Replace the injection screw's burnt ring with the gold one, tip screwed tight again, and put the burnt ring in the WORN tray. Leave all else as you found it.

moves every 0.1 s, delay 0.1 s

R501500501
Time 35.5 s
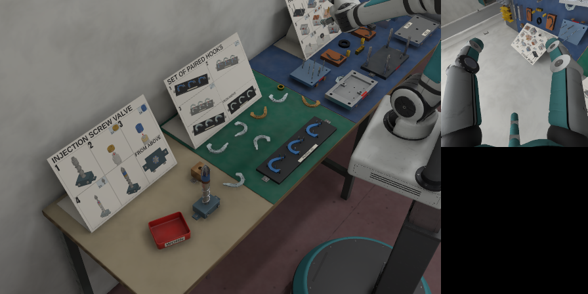C546 R604744652516537591402516511158t500410647i585472647m553573647r447573647l415472647e652668530

B501505500
B503517500
B506529500
B507532500
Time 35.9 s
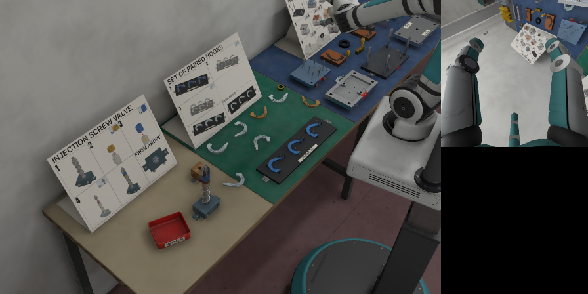C546 R602744649516537591402516511158t500410647i585472647m553573647r447573647l415472647e650668528

B505524500
R501500502
hold
hold
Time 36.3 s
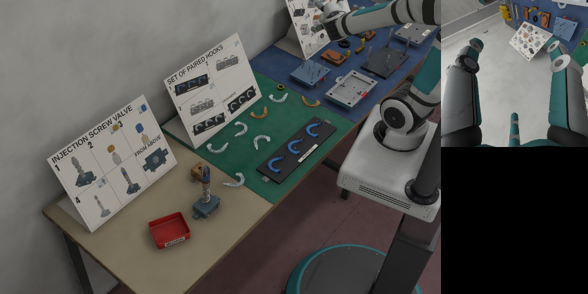C546 R594744641516537592402516511158t500410647i585472647m553573647r447573647l415472647e643668520

hold
hold
hold
hold
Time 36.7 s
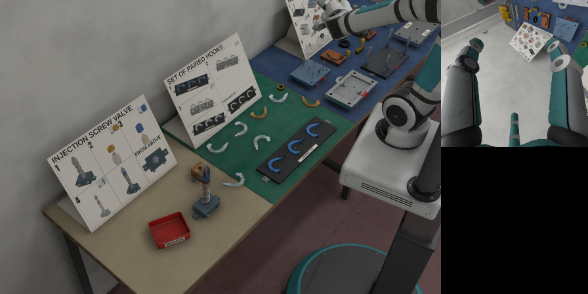C546 R595744642516537591402516511158t500410647i585472647m553573647r447573647l415472647e644668521

hold
hold
R501501501
R500505500e500505500
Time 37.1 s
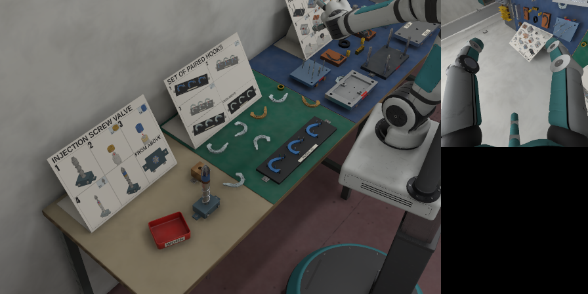C546 R595744642516537591402516511158t500410647i585472647m553573647r447573647l415472647e643668521

R500511500e500511500
R501516501e500517500
R501521501e499519501
R501525501e498520503
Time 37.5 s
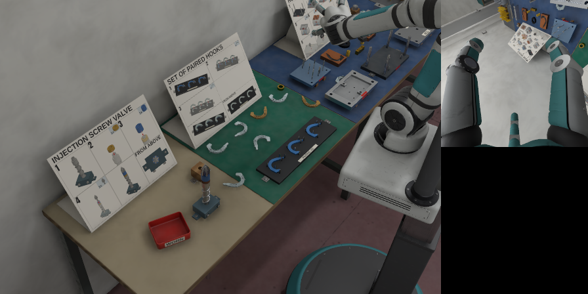C546 R595751642516537591402516511158t500410647i585472647m553573647r447573647l415472647e643674521

R500523501e499520502
R500522500e499520501
R500519500e500520500
R501519501e500520500
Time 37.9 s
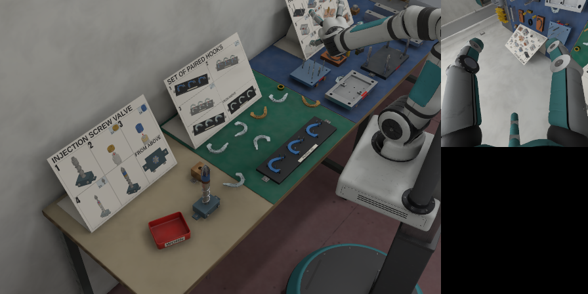C546 R595760642516537591402516511158t500410647i585472647m553573647r447573647l415472647e643680522

R501518501e501521499
R501521500e500521500
R500520500e501521499
R500520501e500521500
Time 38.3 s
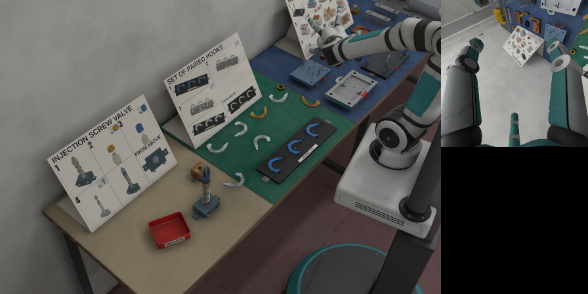C546 R595769642516537591402516511158t500410647i585472647m553573647r447573647l415472647e643689522

R500520501e500521500
R501521500e500521500
R501520500e501521499
R501519501e501521499
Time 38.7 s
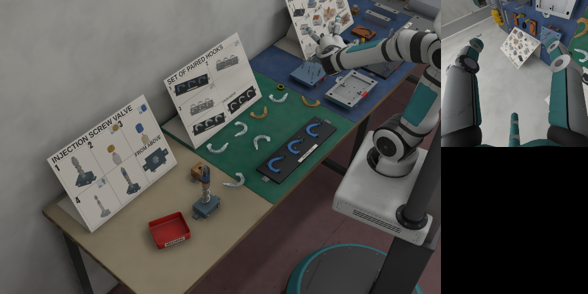C546 R595778642516537591402516511158t500410647i585472647m553573647r447573647l415472647e643698522

R500516501e502521498
R500511500e503518497
R501505500e502509498
Re500502500
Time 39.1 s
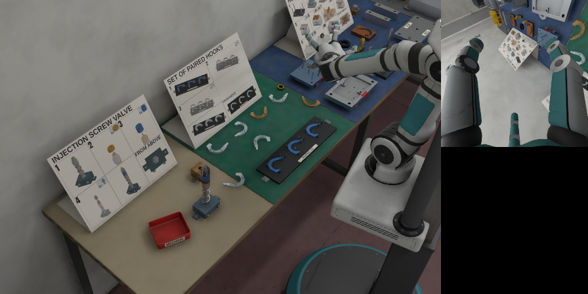C546 R595784642516537591402516511158t500410647i585472647m553573647r447573647l415472647e643707521

hold
hold
hold
R492501498499500501500t500501500i499500500m499499500r501499500l501500500
R482501494497500503500t500505500i495502500m497496500r503496500l505502500
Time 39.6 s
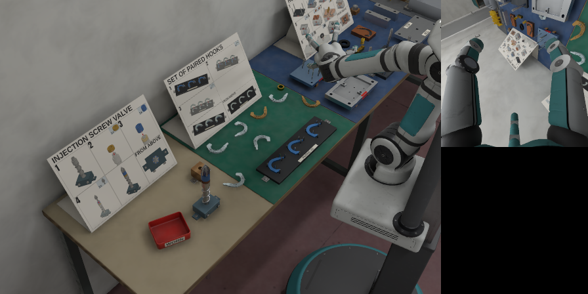C546 R595784642516537591402516511158t500410647i585472647m553573647r447573647l415472647e644708521

R470501488494501506500t500508500i492503500m495494500r505494500l508503500
R461501482492501510500t500510500i491503500m494492500r506492500l509503500
R456502476489502515500t500510500i491503500m494492500r506492500l509503500
R456502473486504520500t500508500i490503500m494491500r506491500l510503500
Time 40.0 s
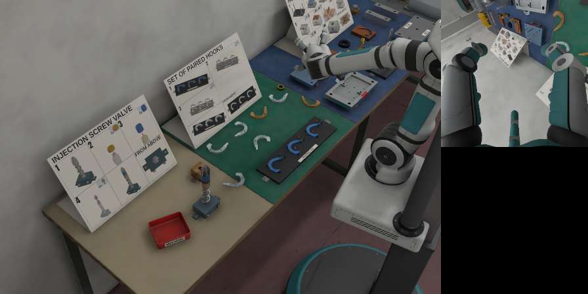C546 R581785635513547587401506511144t500420647i576475647m547565647r453565647l424475647e643707524

R458501471484506523500t500506500i490503500m494491500r506491500l510503500
R461501470483507524500t500505500i490503500m494491500r506491500l510503500
R464501471482508525500t500506500i490503500m494491500r506491500l510503500
R467501472481510525500t500507500i490503500m494491500r506491500l510503500
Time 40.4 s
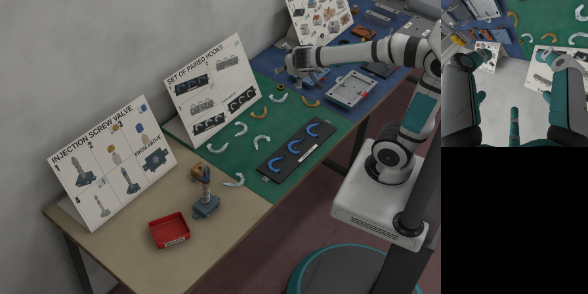C546 R563786622501568573406477523121t500429647i564479647m539554647r461554647l436479647e643707527

R470501473481511524500t500508500i490504500m493491500r507491500l510504500
R471502474481512523500t500508500i489504500m493491500r507491500l511504500
R473502474480513522500t500508500i489504500m493491500r507491500l511504500
R474502473479513521500t500508500i489503500m493491500r507491500l511503500
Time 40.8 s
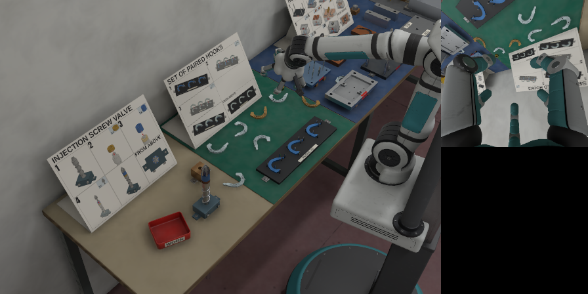C546 R549788609486584553424456548097t500438647i552483647m532544647r468544647l448483647e643707527

R474502473479515520500t500508500i489503500m493491500r507491500l511503500
R474503473479516518500t500509500i495502500m497495500r503495500l505502500
R474504472479517517500t500510500i495502500m497496500r503496500l505502500
R473504470479519516500t500511500
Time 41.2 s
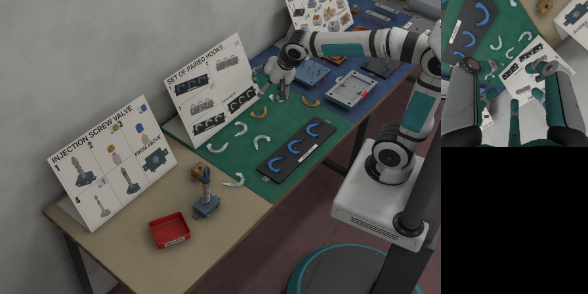C546 R537789596471590531451458576076t500449647i542487647m525535647r475535647l458487647e641707528

R471504467480521513500t500504499i492502498m495493498r505493498l508502498
R469505464482523511500t500514495i478507492m487482492r513482492l521507492
R468507462483525509500t500503500i501500500m501501500r499501500l499500500
R467507461483526507500i506498502l494498502
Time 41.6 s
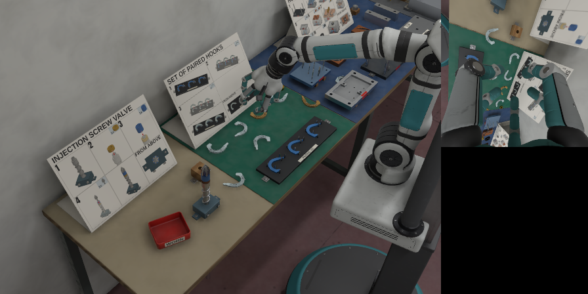C546 R523791581462591517486476596049t500461645i528491643m517524643r483524643l471491643e638706531

R467508461483525503500
R467509461483524499500
R466510461484524494500
R465512461486523489500
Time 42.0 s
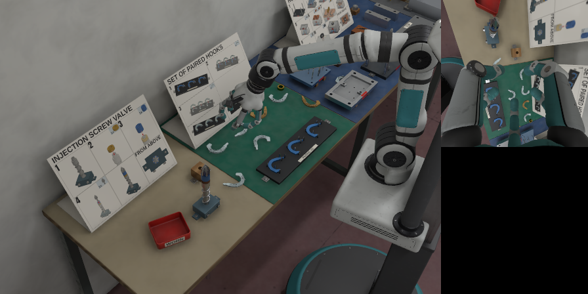C546 R508795563466594509523499597066t500459647i538488647m524533647r476533647l462488647e627706535

R465514462489521486500
R466516463491519485500
R467518466494517486500
R469520470496514488500
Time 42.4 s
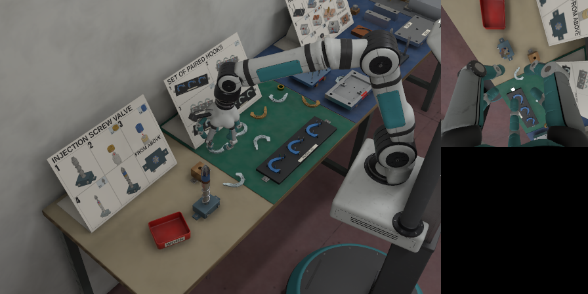C546 R493802546489599502553505585066t500459647i539488647m524533647r476533647l461487647e602711537

R477517479498510492500
R486512488499506496500
R494506495500503499500
hold
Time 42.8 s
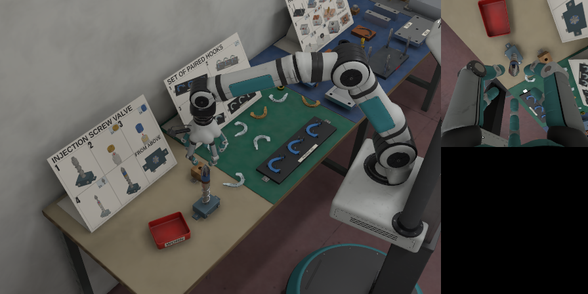C546 R484809538500600500564500577066t500459647i539487647m524533647r476533647l461487647e584720535

hold
hold
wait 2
R502497501
R503497501
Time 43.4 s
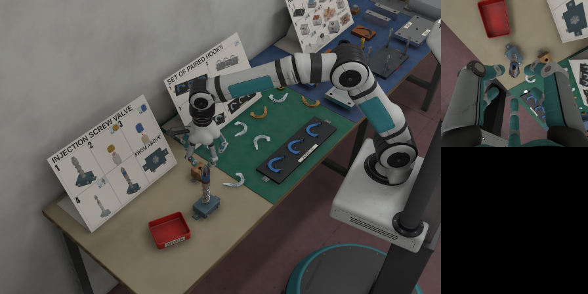C546 R484810538500600500564500577066t500459647i539488647m524533647r476533647l461487647e583721535

hold
hold
R501499500
R501500500t500502500i498501500m499498500r501499500l502501500
R502504501500501500500t500506500i495502500m497496500r503496500l505502500
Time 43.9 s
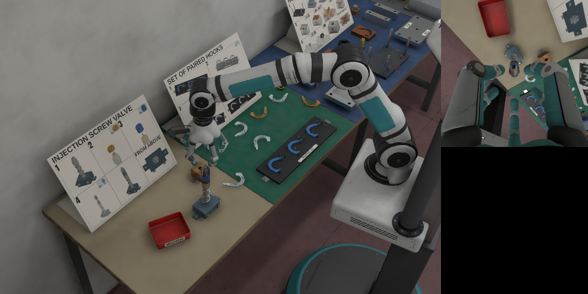C546 R484809538500600500564500577066t500459647i539488647m524533647r476533647l461487647e583720535

R503510501500502500500t500509500i491503500m495493500r505493500l508503500
R503519501500503500500t500511500i490503500m494491500r507491500l510503500
R503525502500504500500t500506500i495502500m497496500r503496500l505501500
R502528502t500504500i495501500m497496500r503496500l505501500
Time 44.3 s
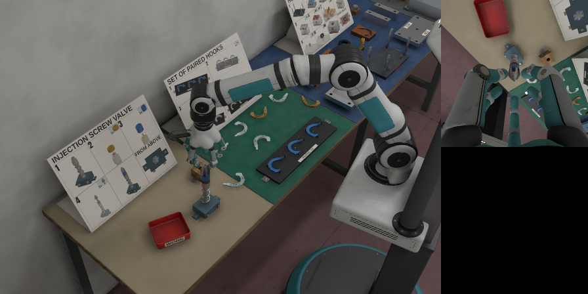C546 R485815538500600500567500574047t500469647i530490647m519526647r481526647l470490647e582721535

R502527501t500504498i495501498m497496498r503496498l505502498
R502522500t500508497i489504496m493491496r507491496l511504496
R502514500t500501500i499500500m499500500r500499500l501500500
R501506500t500498501m501501501r499501501
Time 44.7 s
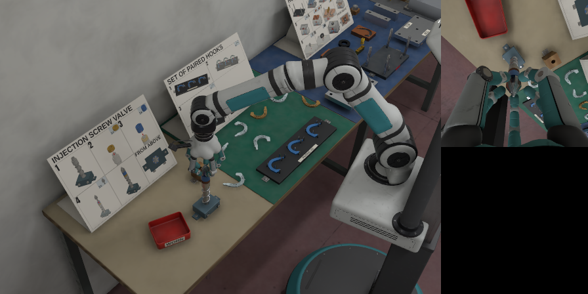C546 R485826538500600501568499573033t500476645i522493645m514520645r486520645l477493645e579723535

Ri505498502l495498502
Rm501501501l498499501
hold
Rt500501500i499501500l501501500
Rt500505500i495502500m497497500r502497500l505502500
Rt500508500m495494500r505494500
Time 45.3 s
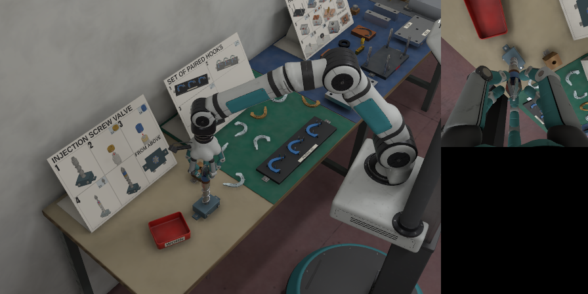C546 R485827538500600501568500573039t500473646i526491647m517522647r484522646l474491647e579724535

Rt500504500i495501500m497496500r505493500l505502500
Rt500504500i495502500m497496500r503497500l505502500
Rt500499500i495502500m497496500r499501500l505502500
Rt500513493i483505490m489485490r511485490l517506490
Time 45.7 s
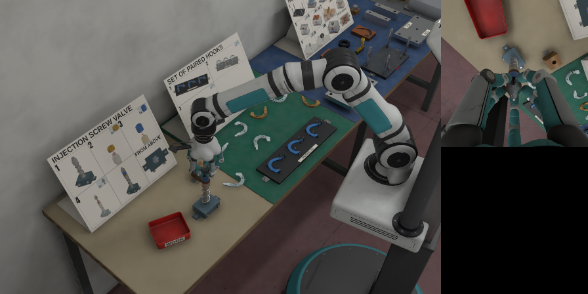C546 R485827538500600501568500573028t500479647i520493647m513518647r487518647l479493647e579724535

Rt500524485i471509478m481474477r520472477l531510477
R502499501499499500500t500521487i475508481m484477480r518475480l528509479
R502498501499494500500t500519489i477507484m485479483r517477482l527508481
R501498501500489500500t500521487i474508481m483477480r519475479l530509478
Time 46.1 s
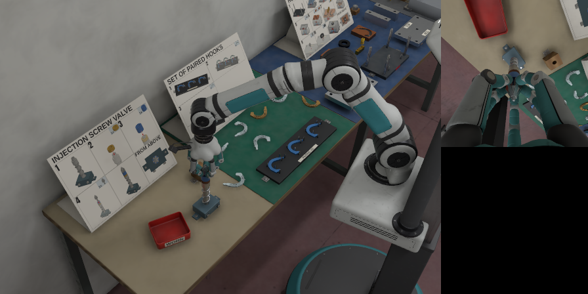C546 R485828538500600500567500574023t500481645i517494645m511515645r487516646l480494646e579724535

R502498500500483501500t500524484i470509476m481473475r522472474l534512473
R502498500500477501500t500527481i467509473m480470471r525470470l537514469
R502498500500470500500r526471470l536516469
R502497500500464500500i466505473m483468472r528472470l535519469
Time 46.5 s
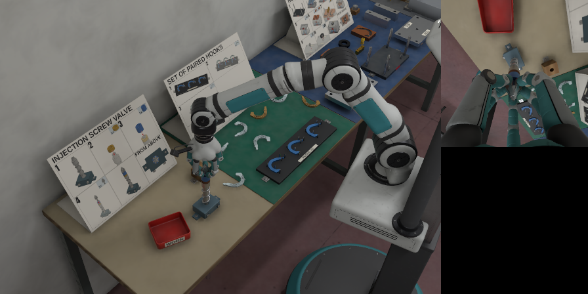C546 R485828538500600500548500588023t500481645i517498645m508517645r485514645l482490646e579724535

R502497501500456500500t500527481i466503473m486466471r530473469l534522468
R503497501500449500500i466501473r531473468l534524467
R503497501500446501500
R502497502500445501500i465501472m486466470r531473467l534524467
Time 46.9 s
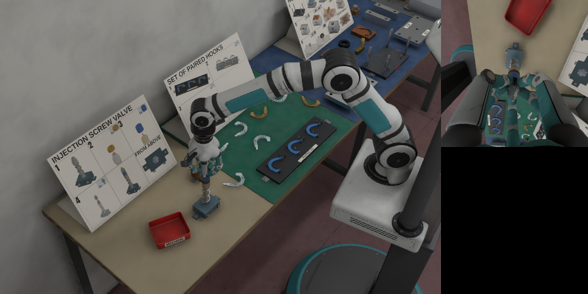C546 R485828538501600500488500599023t500481645i517499644m507517645r484514645l482490646e578724535

R501497502500445500500t500528480i463503471m483466469r529471467l534522467
R500497502500446500500i462504469m480466468l534520467
R500497501500446500500t500529479i461507467m477467466l535517467
R500497501500446500500i463512468m473471467r520467468l537510468
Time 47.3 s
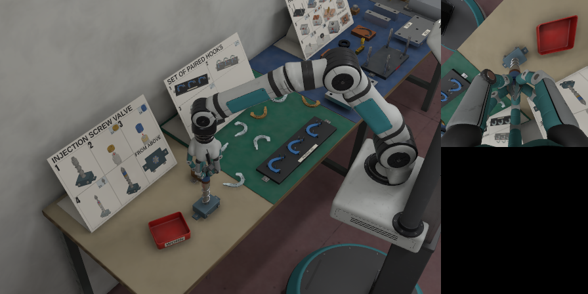C546 R485828538500600500420500560023t500481645i517491645m516512645r493518645l481498645e579724535

R499497500500446501500t500528480i465517469m468475468r514465470l536498472
R499497500500446501500i466519469m466478469r510464471l535493474
R500497500500446501500i466520469m465478469r510464471l535492474
R500497500500446501500i466521469m465478469r510464471l536491473
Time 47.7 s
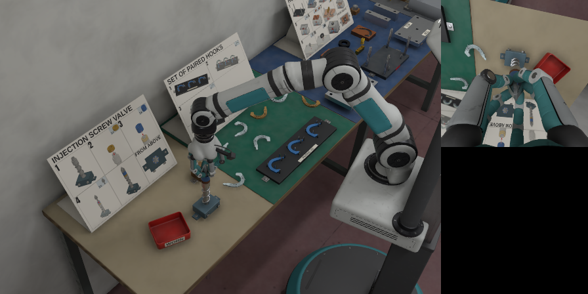C546 R485828538501600499401500484023t500481645i516487645m520508644r499519644l484504643e578724536

R501497500500447501500
R501497500500447501500t501529479i466522468m465478468r512464470l538492471
R501497501500446501500
R500497501500446501500t501530479m467476467r515464468l540494469
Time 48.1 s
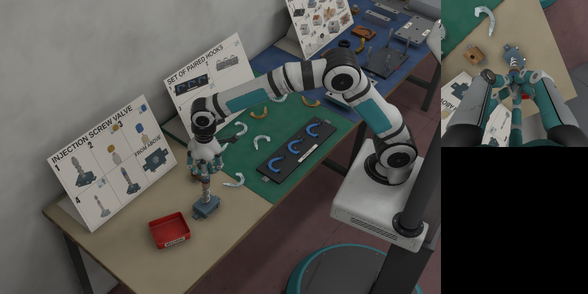C546 R485828538500600500443500418022t500481645i517490645m515511645r493517645l481499644e579724535

R500498502500446500500t501530478i465519467m469474466r518464466l542496467
R499498502500447500500
R498498502500447501500t501530477i466517468r523465465l543499465
R498498501500446501500
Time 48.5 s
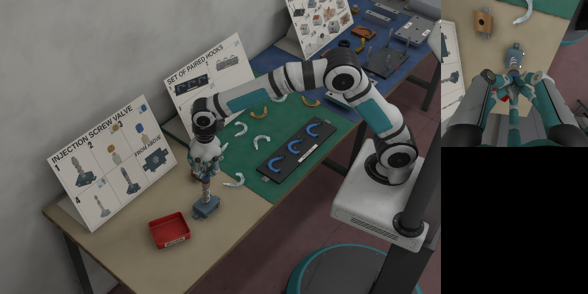C546 R486828538501600500520500402022t500481645i516495644m510514645r487515645l480495645e579724535

R498498501500446500500
R498498500500448500500
R498498500500457500500t501531477i466515469r526466464l544501465
R499498500501469500500
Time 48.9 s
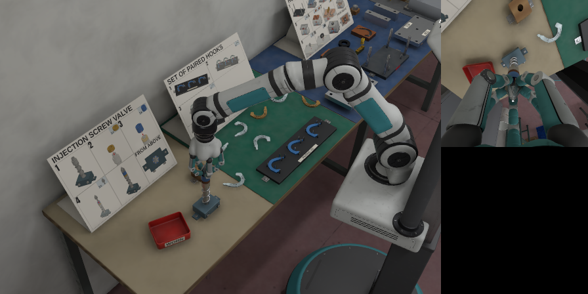C546 R486827538500600499584499446022t500481645i516495644m509515645r486515645l479494645e579724536

R499498499501483501500t501531477m474470466r526466463l545501464
hold
hold
R501499500500500500500
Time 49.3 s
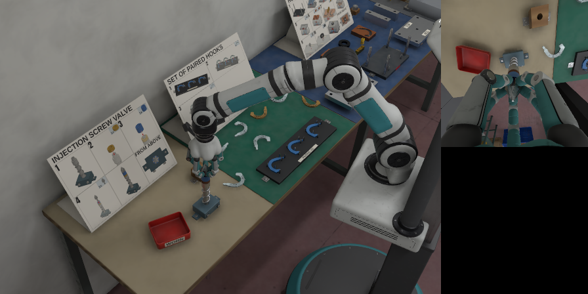C546 R486827539500600500596500473022t500481645i516495644m509515645r486515645l479494645e579723535

hold
Ri466514469m475471467r527467463l545500464
hold
R502499500500500500500
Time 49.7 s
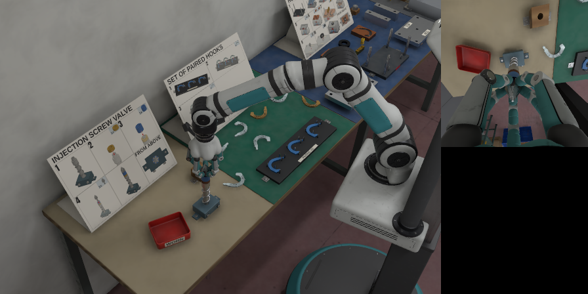C546 R486827539500600499596500474022t500481645i516495644m509515645r486515645l479494645e579723536

hold
hold
Ri467513470r528467463
R502499500500500500500
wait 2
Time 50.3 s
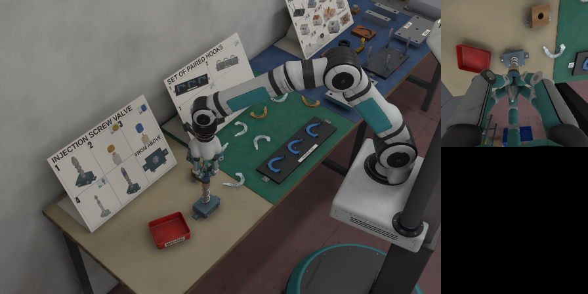C546 R486827539500600498597500474022t500481645i516495644m509514644r486515645l479494645e579723536

hold
hold
R500498499501503500500t500519489i480508486m484482485r518479483l530501483
R499498499502506500500t500502499i498501499m498498499r502498499l503500499
R499498499502508500500t500499500i500501500m499500500r499500500l500499500
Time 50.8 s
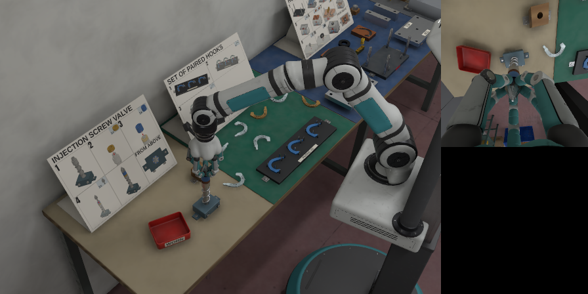C546 R486827539500600499596500471023t500481645i516494645m510515645r486516646l479495645e579723536

R499498499501511500500i500500499m499501499l500499500
R501499499500514500500t500499500i500500499m499500499r499499500l500498500
R502499500500519500500m498500499
R502498500500533500500t500496499i503499499m500503498r498502499l496498499
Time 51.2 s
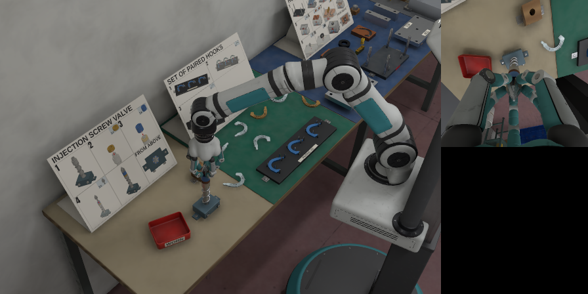C546 R485827538500600500589500454028t500479646i519493645m512517646r485517646l477494646e579724535

R502498500500546501500t500492500i509498500m504507499r497506499l493497500
R501499500500551501500i511498501m506509500r497507500
R502499500500552500500t500495501i508498502m505506502r499505501l496498501
R501499501500553500500m503502502l500499501
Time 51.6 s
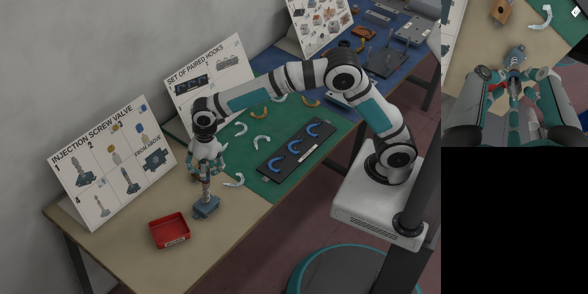C546 R486827538500600500532500405043t500471646i528491646m517524645r482523646l471491646e579723535

R501499501500553500500i501500501m501500501
R501499500500552500500l501500500
R502499500500552500500t500500501
R502499500500552500500
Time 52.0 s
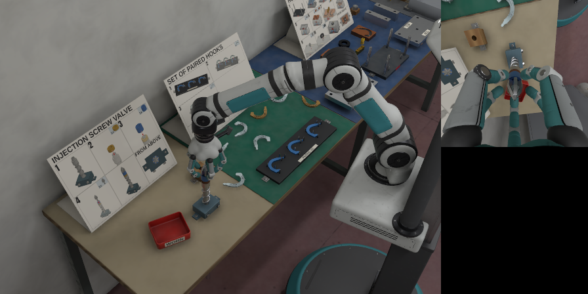C546 R485827538500600500464500407044t500470646i529491647m518525646r482524646l472490646e579723535

R501498501500552500500
R501498501500552500500
R502499501500553500500
R502499500500553500500
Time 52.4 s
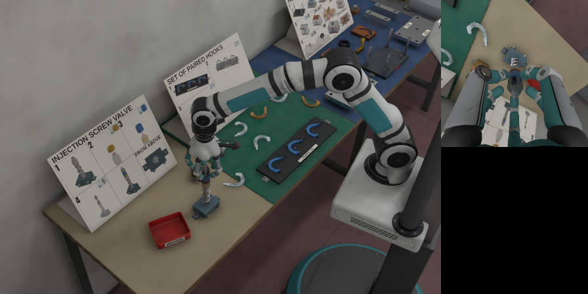C546 R485827538500600500409500459044t500470647i529491647m518525646r482524646l472491646e579723535

R501499500500552500500
R501499500500552500500
R502499501500552501500
R502499501500552501500
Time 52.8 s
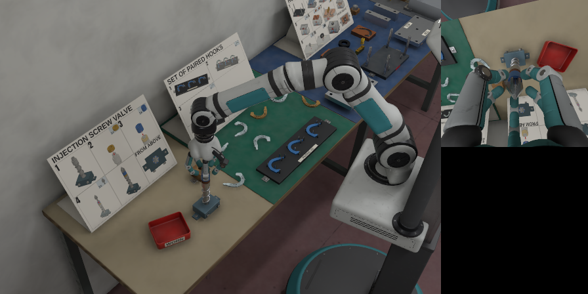C546 R485827538500600500407500536044t500470647i529491647m518525646r482524646l472491646e579723535

R502499500500552500500
R501499500500553500500
R501499500500553500500
R501498500500552500500
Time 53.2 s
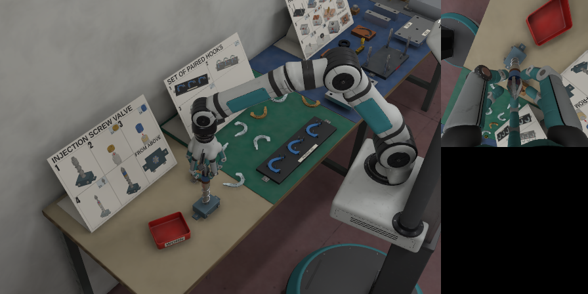C546 R486827538500600500469500595044t500470647i529491647m518525646r482524646l472491646e579723535

R501499501500552500500
R502499501500551501500
R502499500500543501500
R502498500500532500500
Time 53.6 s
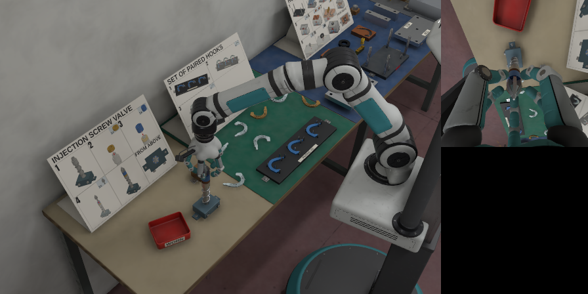C546 R486827538500600500534500594044t500470647i529491647m518525646r482524646l472491646e579723535

R501499500500518500500
R501499501500507500500
hold
hold
